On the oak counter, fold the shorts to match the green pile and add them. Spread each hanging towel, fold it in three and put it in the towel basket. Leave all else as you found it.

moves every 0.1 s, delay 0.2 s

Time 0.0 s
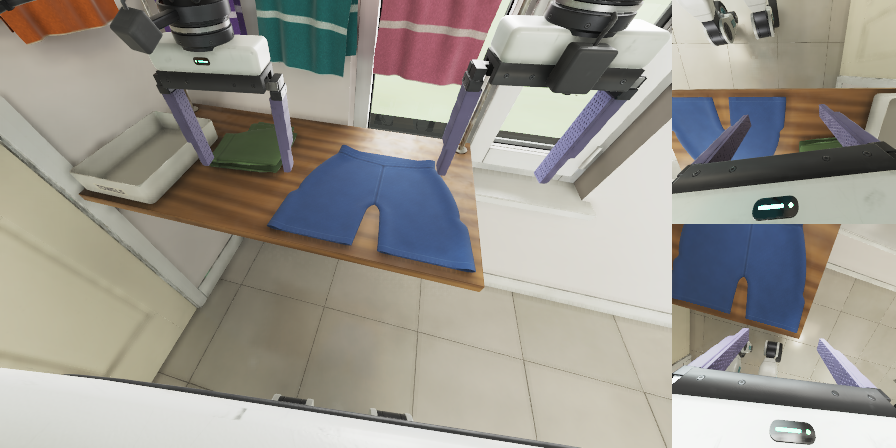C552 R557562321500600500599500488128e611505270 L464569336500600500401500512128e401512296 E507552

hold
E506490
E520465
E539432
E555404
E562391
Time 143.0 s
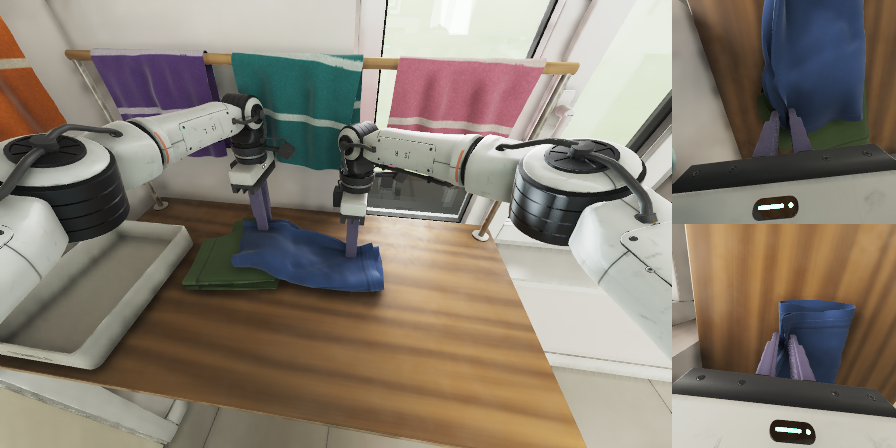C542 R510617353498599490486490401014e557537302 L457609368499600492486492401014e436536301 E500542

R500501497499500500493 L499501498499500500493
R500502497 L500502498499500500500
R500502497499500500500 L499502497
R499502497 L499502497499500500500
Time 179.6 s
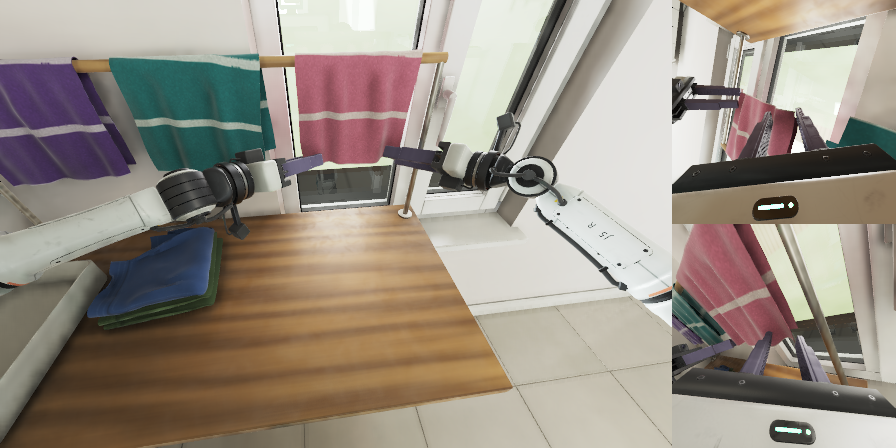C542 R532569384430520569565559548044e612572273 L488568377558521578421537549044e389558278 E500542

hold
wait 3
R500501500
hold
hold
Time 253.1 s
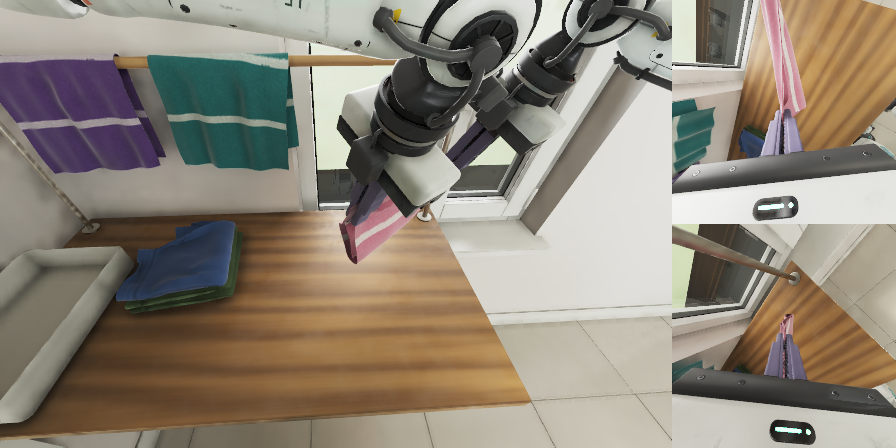C542 R550565354471591529552541425004e614525280 L509565325482591537554541426003e446493285 E500542

L498501499 B496500565
L498501499 B496499569
R500500501 B495499573
B495500576
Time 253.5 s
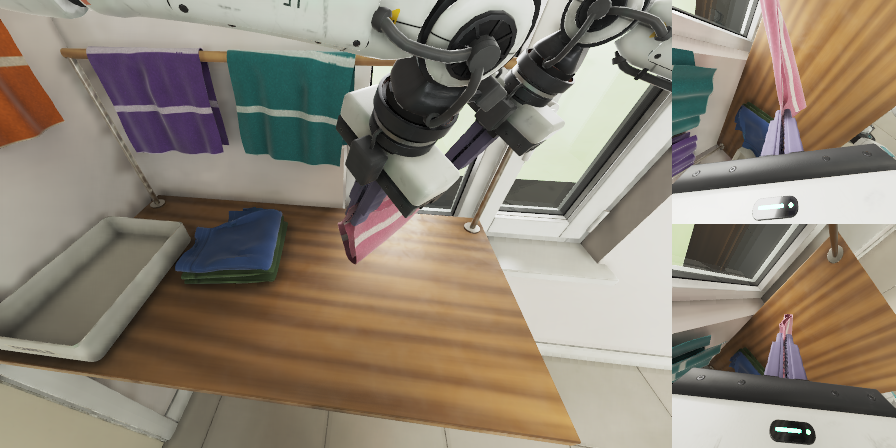C542 R550565354471591529552541425004e613525281 L508565325482591537554541426003e445493285 E500542

L498501499 B495500578
B495500579
B495499579
B495499578
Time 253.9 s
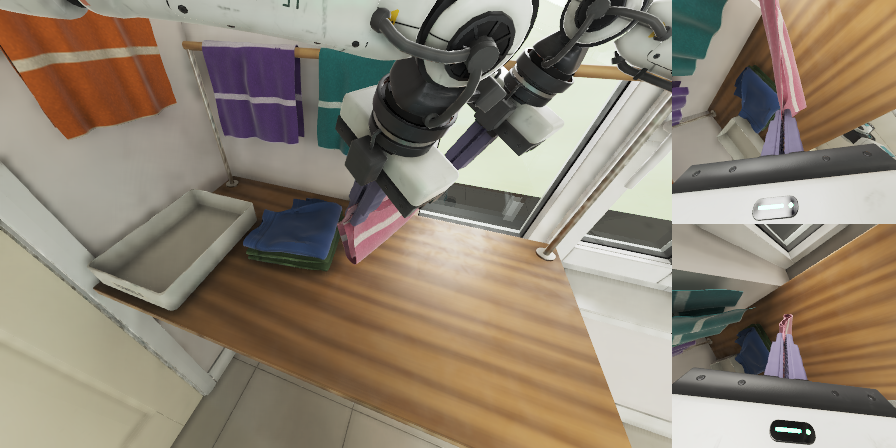C542 R549565354471591529552541425004e615525279 L508565325482591537554541426003e447493286 E500542

B495500576
B495500573
B495500568
B496500563
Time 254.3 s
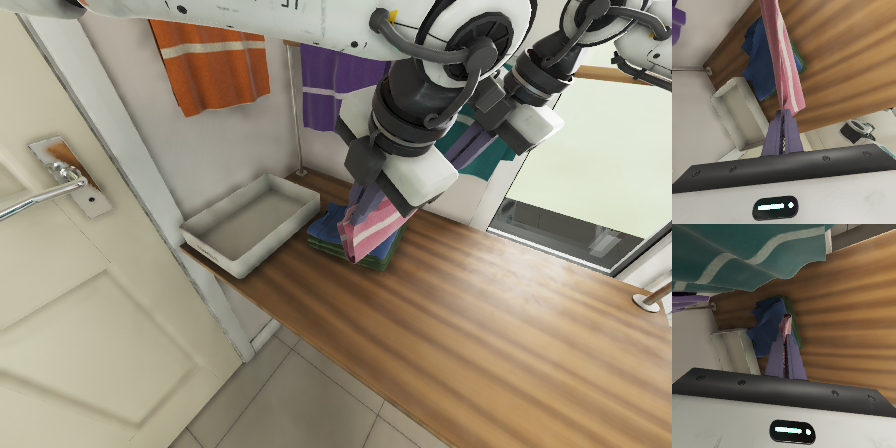C542 R549565354471591529552541425004e613525281 L508565325482591537554540426003e445493284 E500542

B497500557
L499501499 B497500550
B497500543
B497500535
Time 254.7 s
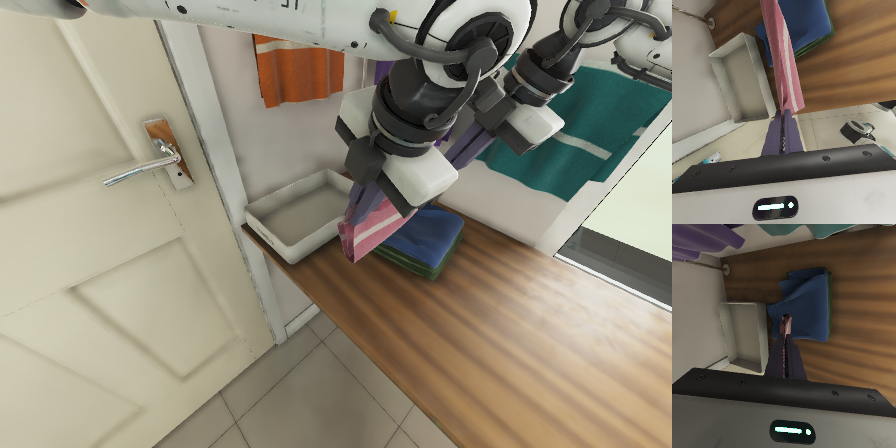C542 R549565354471591529552541425004e614525280 L508565325482591537554540426003e446493285 E500542

R502500500 L500501499 B498500527
B499500518
R502500500 L500501499 B500500509
B505500502
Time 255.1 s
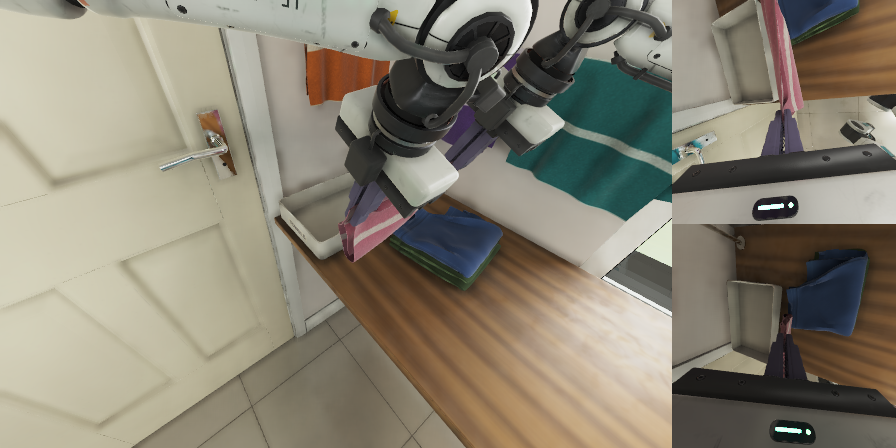C542 R550565354471591530552541425004e615525278 L508565325482591537554541426003e447493286 E500542

B518500499
B534500499
L499503503 B544500500
B546500500
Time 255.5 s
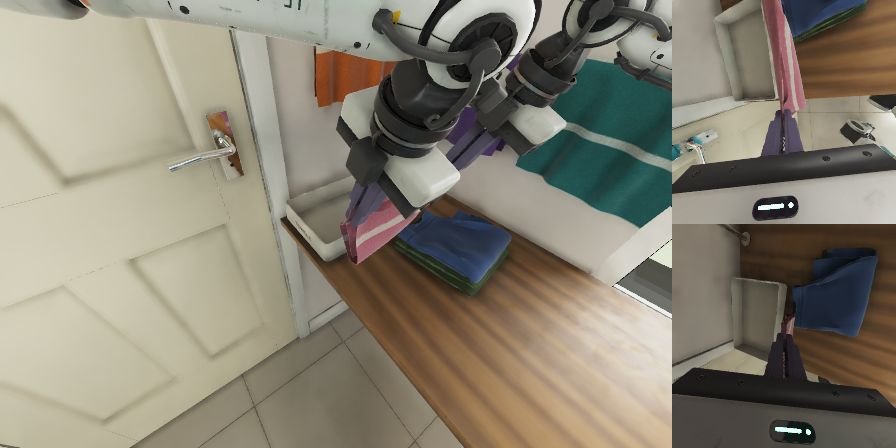C542 R550564354471591530552541425004e616525279 L509565325482591538554541426003e447493287 E500542

B540500500
B527500500
hold
hold
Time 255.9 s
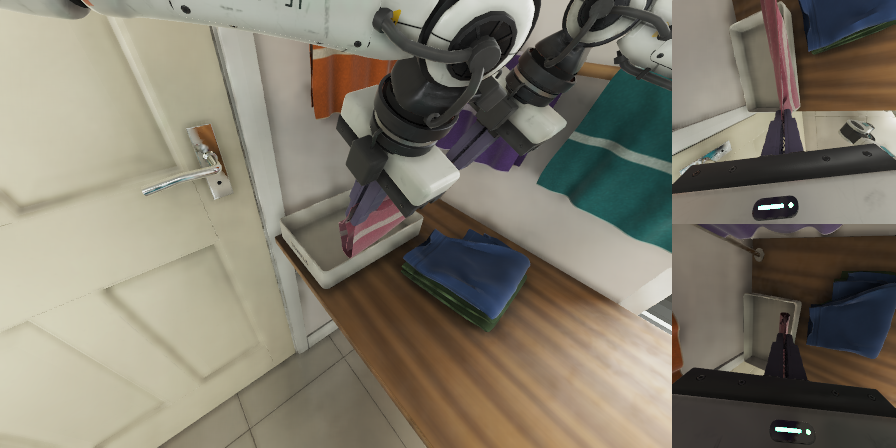C542 R550565353471591529552541425004e615525279 L508565325482591537554540426003e447493287 E500542

R500498498500500500500 L500498498 B500500500
R500500500500500500500 L500500500500500500500
hold
hold
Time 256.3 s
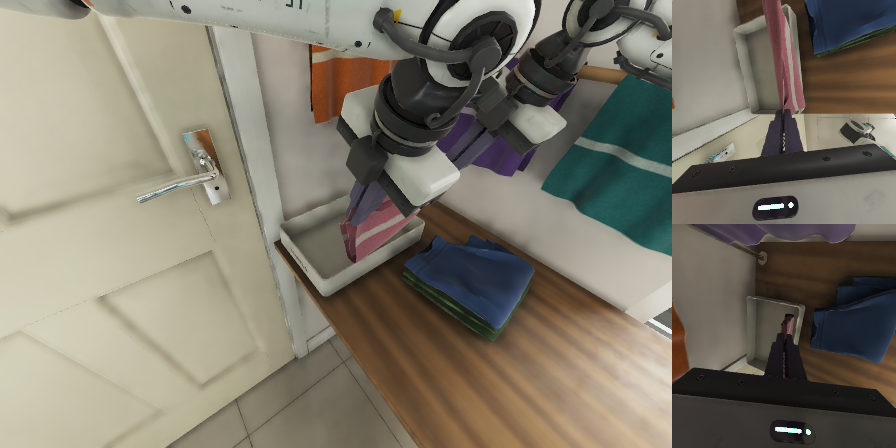C542 R550564354471591529552541425004e615525279 L509564325482591537554541426003e447493287 E500542

hold
hold
hold
hold
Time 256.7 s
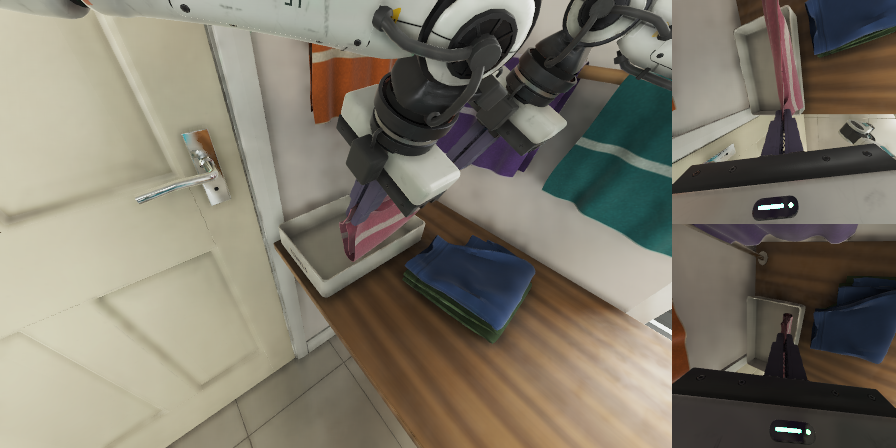C542 R550565354471591529552541425004e615525278 L509565325482591537554540426003e447493286 E500542

hold
hold
hold
hold
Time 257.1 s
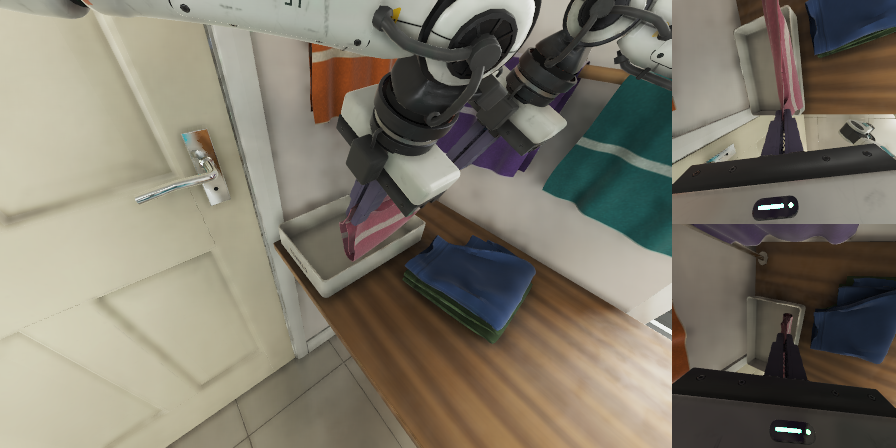C542 R550565354471591529552541425004e615525278 L509565325482591537554540426003e447493286 E500542

hold
R496503504501500500500 L495503503
R491506509 L490506508501499501500
R484509515503501501500 L484510513502499502500
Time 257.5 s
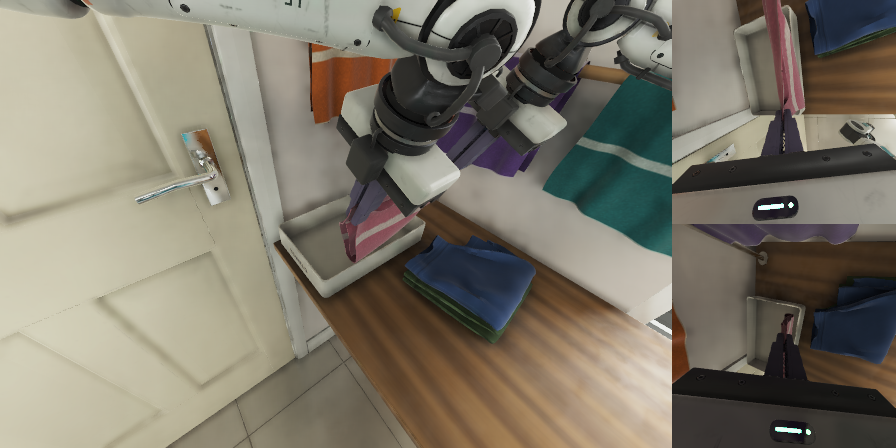C542 R550565354471591529552541425004e615525279 L508565325482591537554541426003e447493287 E500542

R480512519504501501500 L479513517503500503500
R479514520504500501500 L478515518503500503500
R479514521504500502500 L478515520503499503500
R481515521504501502500 L480515520503499503500
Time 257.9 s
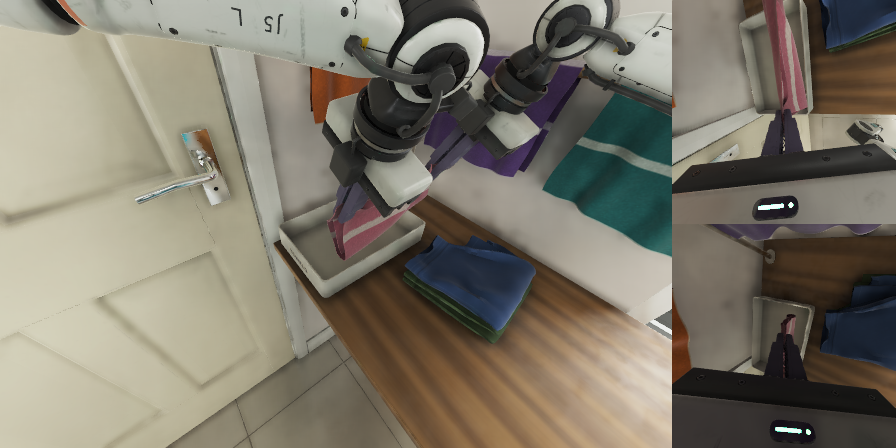C542 R541570362469589533551545427004e610527284 L500570332479589541553545428003e442495288 E500542

R484515522504501502500 L482516520503500503500
R485516522504501502500 L483517520504500503500
R486516522505501502500 L484517520504499503500
R487517520505501502500 L485517519503499503500
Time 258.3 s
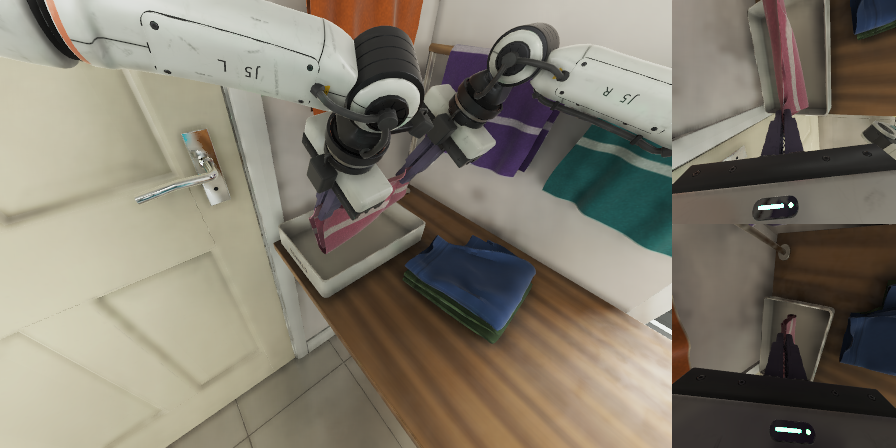C542 R534575370466587536549549428004e604531289 L493575340476586544551550430003e439499290 E500542

R488517519504501502500 L487517518503500502500
R489516518 L487518517
R489516516 L487517515501500501500
R490515515502500500500 L488517514
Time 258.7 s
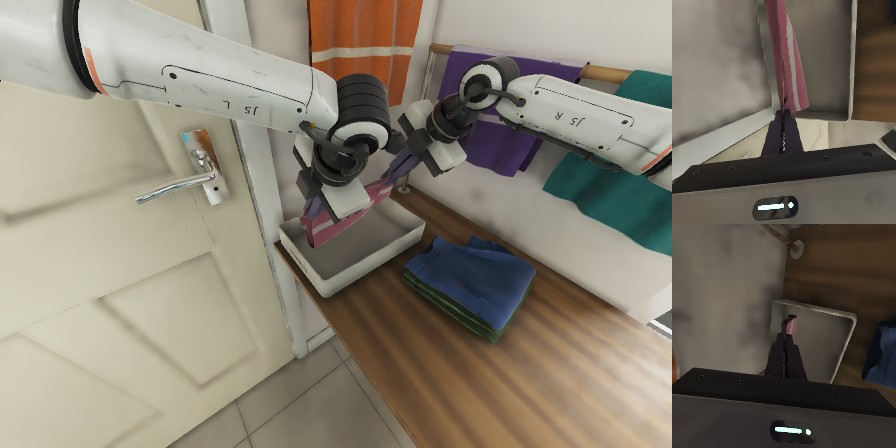C542 R528584379463584541547554431004e598535292 L487583350473583548550555433003e438503293 E500542

R492515514 L490516513501499501500
R494514511 L492515509
R496513507501501500500 L494514505
R500511501500501499500 L498512500499500500500
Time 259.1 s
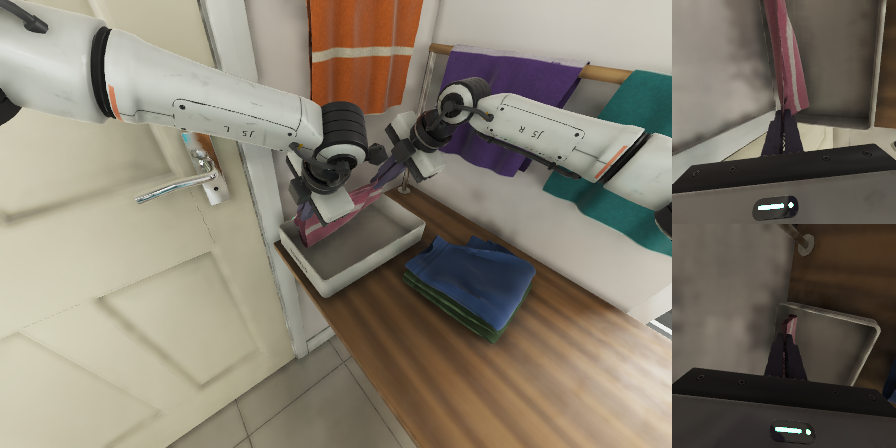C542 R524590384463583541547555431004e592538295 L483590355472583549550556434003e437507294 E500542

R503509496499501498500 L502510495498500499500
R506508492497500497500 L505509491497500498500
R508509490496500497500 L506510489495500497500
R508509490495500497500 L507510488495500497500
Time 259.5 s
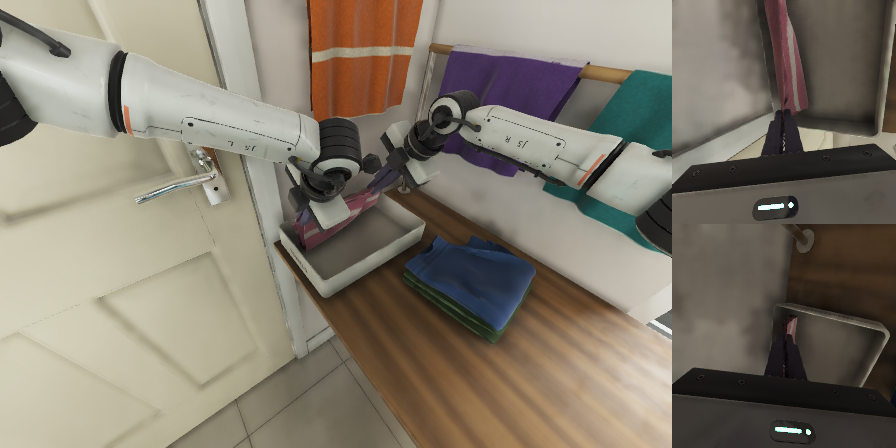C542 R525594383465585539548553430004e592540295 L484594354474584547551553432003e437509295 E500542

R508509489495500496500 L507510488495500497500e500502501
R508509489495501496500 L507511488494500497500
R509509489495501496500 L507511488494500496500
R509510489495500496500 L507511488495500496500
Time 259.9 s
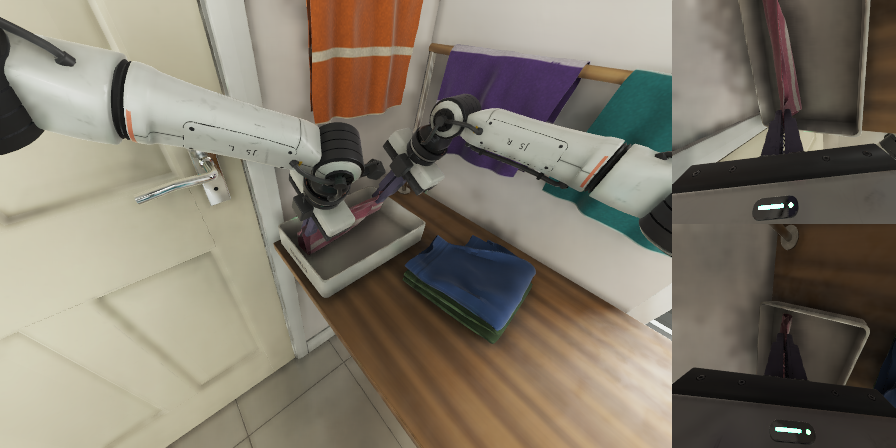C542 R528598379468589534551546427004e593540295 L487597350478588541553546429003e436511296 E500542

R508510489496500496500 L507511488495500497500
R509513489495500496500 L507514487494500497500
R509516489495500496500 L507517488495500497500
R508517489496500496500 L507518488495500497500
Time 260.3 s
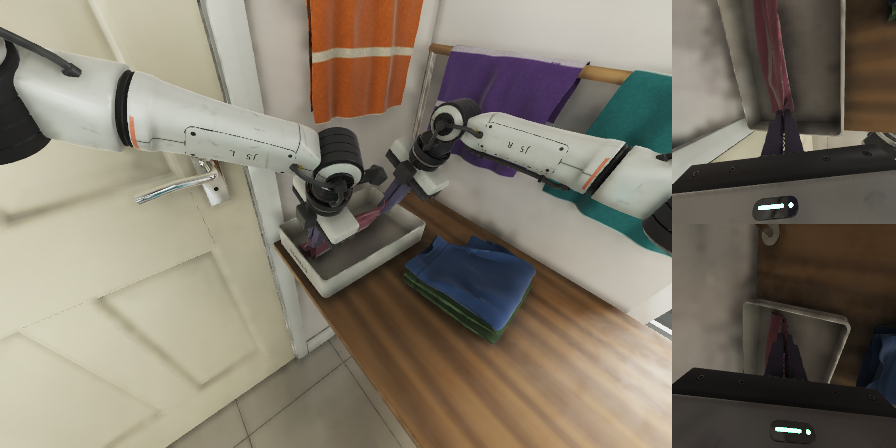C542 R531602374473592527553538424004e594540295 L490602345483592534555538425003e436514297 E500542

R508517489496500496500 L507519488495500497500
R507514492496501497500 L505515490496500498500
R504510495498501497500 L503511493497500499500
R502506497499500498500 L502506495498500499500
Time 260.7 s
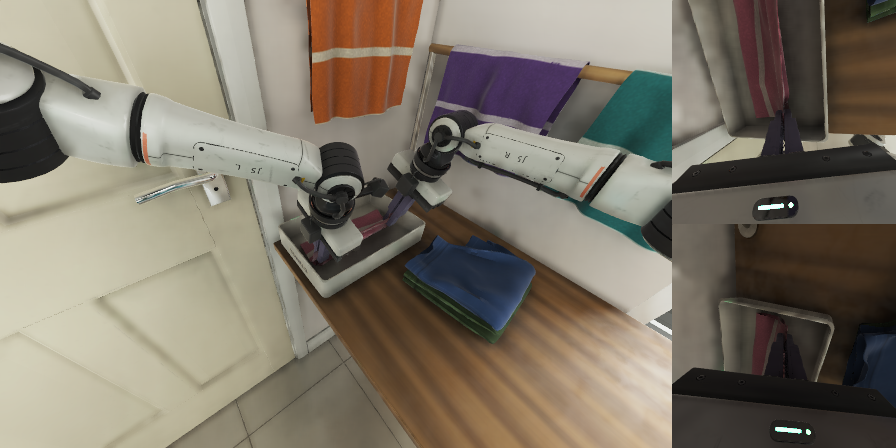C542 R535609370477595521555530422004e594542295 L493609340488595528556530423003e436518298 E500542

hold
R501500500
L499502499
R500500500500501500510 L499502499500500501510
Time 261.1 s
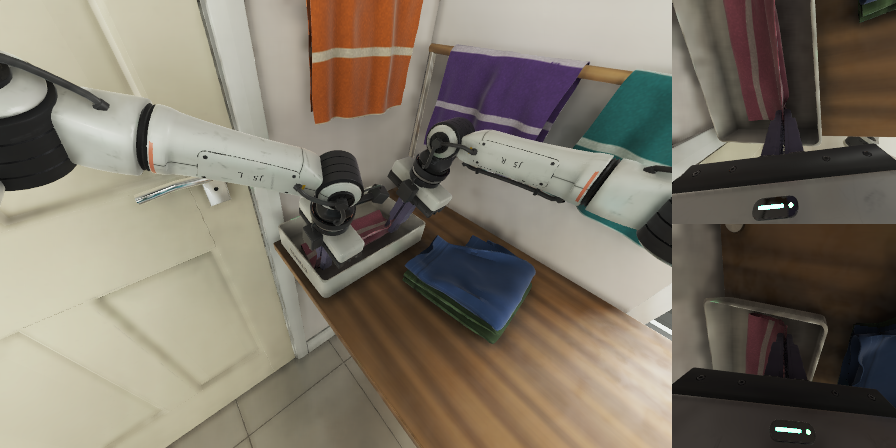C542 R536611368479596519555528421004e594542295 L494611339489596527556528422003e435519299 E500542

R500499500500501499505 L499501499500500501506
R501498500501500499512 L500500498499500500513
R501497500 L500499497
R499496498500500500505 L501497498500500500506
